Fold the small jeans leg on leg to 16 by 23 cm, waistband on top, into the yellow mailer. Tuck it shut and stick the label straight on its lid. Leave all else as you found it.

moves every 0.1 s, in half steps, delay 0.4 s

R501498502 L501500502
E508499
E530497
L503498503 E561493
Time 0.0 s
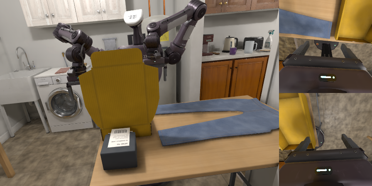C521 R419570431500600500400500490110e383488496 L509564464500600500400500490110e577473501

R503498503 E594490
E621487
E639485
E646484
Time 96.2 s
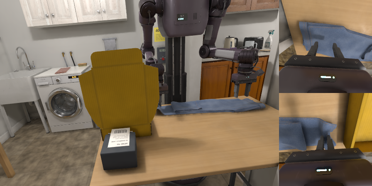C521 R513599458500600501400500491010e506531546 L629593453500600500400500491050e610537532

R554478501500506500500
R556486501500508500500
R558494501500508500500
R556502503500506500500
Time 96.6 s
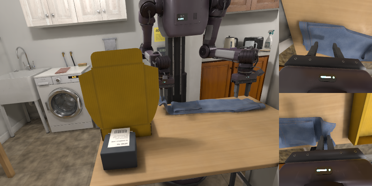C521 R523591458500600501400500496010e504531546 L629593453500600500400500491050e610537532

R552508503500506498500
R548514501500506498500
R542520501500504500500
R536524502498504500500
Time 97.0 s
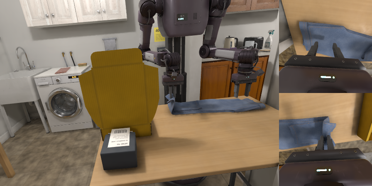C521 R535589457499600501400499501010e499533540 L629593453500600500400500491050e610537532

R532528502498504498500
R526530502500504498500
R518528502
R512524502
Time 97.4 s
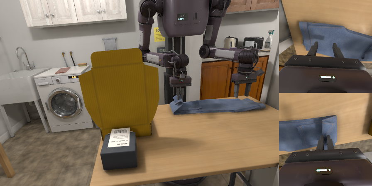C521 R545592457499600501400499505010e497535534 L629593453500600500400500491050e610537532

R508520500
R504512502
hold
R500498502
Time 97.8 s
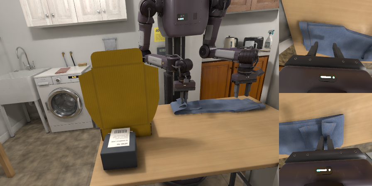C521 R550599458500600501400500507010e497536531 L629593453500600500400500491050e610537532

hold
hold
hold
R500500502500500500510
R500500502500500500505
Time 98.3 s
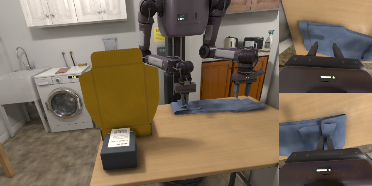C521 R551601458500600501400500507010e498536530 L629593453500600500400500491050e610537532

hold
hold
R500498502500500500510
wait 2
R498500502
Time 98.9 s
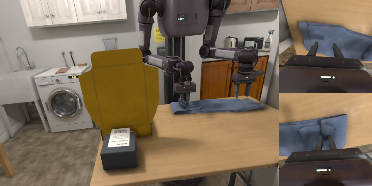C521 R551601457500600501400500507015e498536530 L629593453500600500400500491050e610537532

hold
hold
R500498502500500500515
hold
hold
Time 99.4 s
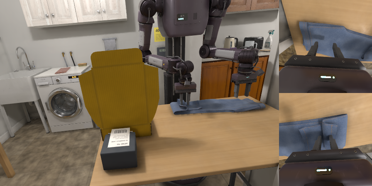C521 R551601457500600501400500507030e498536530 L629593453500600500400500491050e610537532

hold
R498500502498500500515
hold
hold
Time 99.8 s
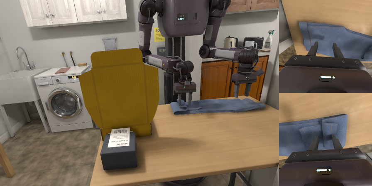C521 R551601458500600501400500507045e498536530 L629593453500600500400500491050e610537532

hold
hold
R500500502
R504502502
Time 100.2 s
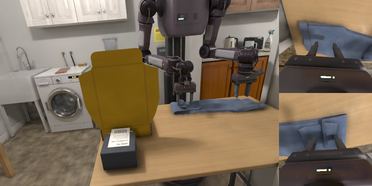C521 R551601458500600500400500507060e497536530 L629593453500600500400500491050e610537532

R508502502
R512502502
R520502500
R526502500
R532502500
R532502500
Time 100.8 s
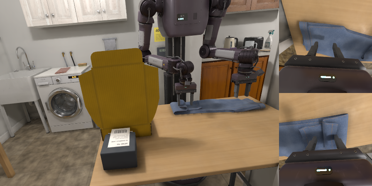C521 R552602458500600500400500507060e497536529 L629593453500600500400500491050e610537532

R530502502
R530500502
R530500500
R530500500
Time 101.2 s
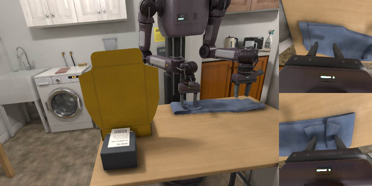C521 R557602458500600500400500507060e499537526 L629593453500600500400500491050e610537532

R530500502
R530498502
R530498500
R528500500
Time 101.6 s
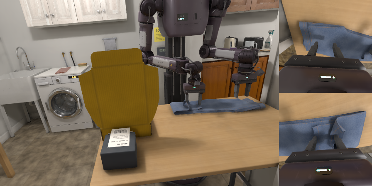C521 R564603457500600500400500507060e501538522 L629593453500600500400500491050e610537532

R524500500
R520496500
R520490502
R518484502
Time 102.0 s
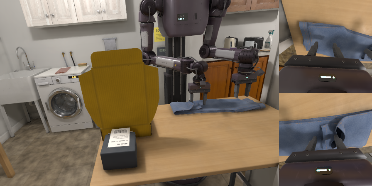C521 R571603457500600500400500507060e505538518 L629593453500600500400500491050e610537532

R512478500
R504472500500500500504
R494470502
R482468502500498500507
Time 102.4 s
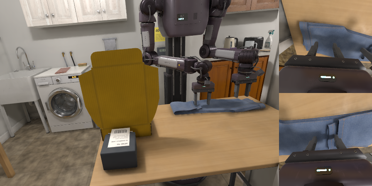C521 R576602457500600500400500507060e508538515 L629593453500600500400500491050e610537532

R470466502500496500500
R464468502500496500503
R460474501
R458482501498498500504
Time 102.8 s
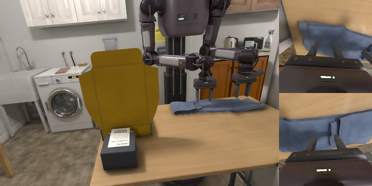C521 R578597457500600500400500507063e508538515 L629593453500600500400500491050e610537532

R454490501498496500500
R448494499500496500504
R444494499500496500500
R436496499500496502504
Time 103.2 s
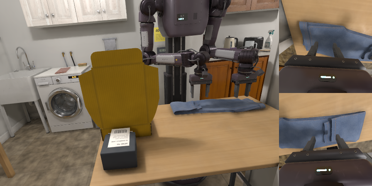C521 R571590457500600500400500505070e504538518 L629593453500600500400500491050e610537532

R428496497500496502500
R422496497500496500504
R416496497500494500500
R412498497500494500504
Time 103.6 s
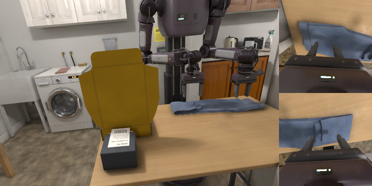C521 R560588457500600500400500502078e499537525 L629593453500600500400500491050e610537532

R408498497
R426500497500498502500
R464500500
hold
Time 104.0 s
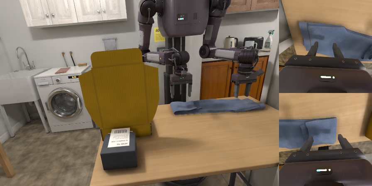C521 R543587456500600500400500498086e497535534 L629593453500600500400500491050e610537532

hold
hold
hold
R532510506500498500497
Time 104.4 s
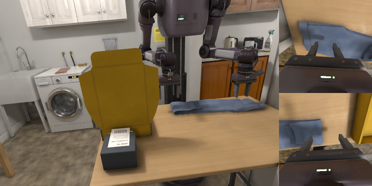C521 R528587455500600500400500496090e501533541 L629593453500600500400500491050e610537532

R564522511500496498494
R570526511500494500500
R562524511500494500490
R548524509
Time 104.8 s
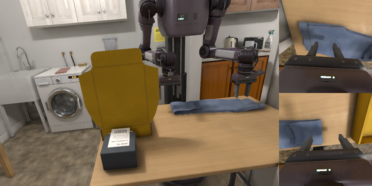C521 R528587455499600500400499496090e500533541 L629593453500600500400500491050e610537532

R536524508498496498500
R526524506
R516522504
R512522504
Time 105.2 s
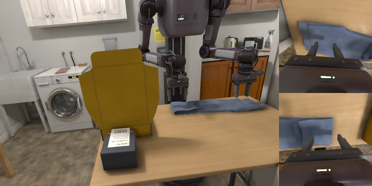C521 R542593457499600500400499492080e496534535 L629593453500600500400500491050e610537532

R510522504
R506520502
R504518502
hold
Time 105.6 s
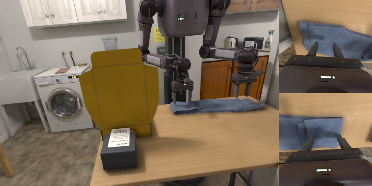C521 R548598458500600499400500490080e496535532 L629593453500600500400500491050e610537532

R500502502
hold
hold
hold
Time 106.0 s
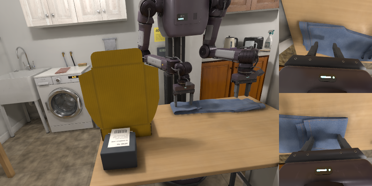C521 R549603458500600500400500491080e496535531 L629593453500600500400500491050e610537532

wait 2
R500502502
R500504502
R500504502
R500504502
R500506502
R500506502
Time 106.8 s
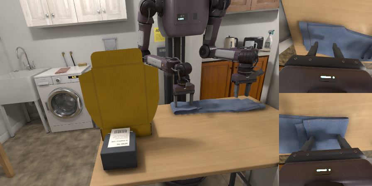C521 R549604458500600499400500490080e496535531 L629593453500600500400500491050e610537532

hold
hold
hold
R498502502
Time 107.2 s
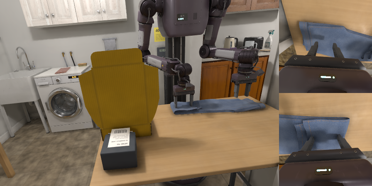C521 R549605458500600499400500490080e496535530 L629593453500600500400500491050e610537532

R498504502
hold
hold
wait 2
R500504502
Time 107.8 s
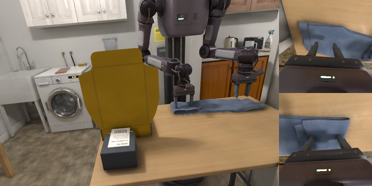C521 R550605458500600499400500490080e496535530 L629593453500600500400500491050e610537532

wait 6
R498504502
R492504502
R486504500
R484504500
R482504502
R482502502
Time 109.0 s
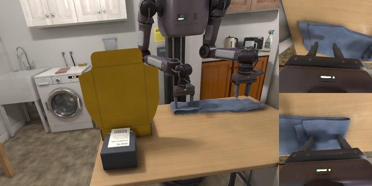C521 R549605458500600499400500490079e496536530 L629593453500600500400500491050e610537532

R484502502
R482504500
R482504500
R482502500
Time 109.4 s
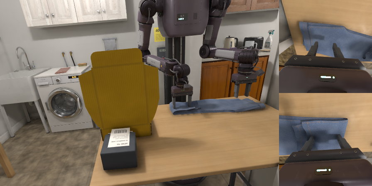C521 R546605458500600499400500490080e496535531 L629593453500600500400500491050e610537532

R482504500
R482504502
R482502502
R484502500
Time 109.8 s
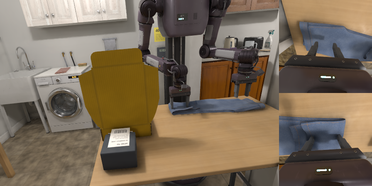C521 R543606457500600499400500490080e496535533 L629593453500600500400500491050e610537532

R484504500
R488502502
R492502502
hold
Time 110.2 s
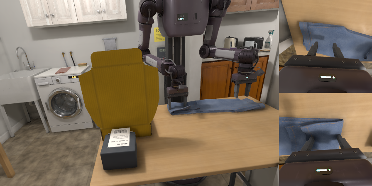C521 R540606457501600499400501490080e496534535 L629593453500600500400500491050e610537532

hold
hold
R502502504
R508502504
